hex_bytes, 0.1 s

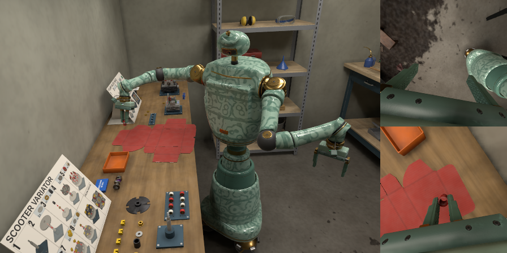R -435 707 1484, -10 96 -26, -94 -1 35, 19. L 597 749 986, 0 100 0, -76 0 66, 110. Base. Camera 832, -2 46 89, 100 4 0

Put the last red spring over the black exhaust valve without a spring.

7C177E792848804745FF2800800800800800800000800800800
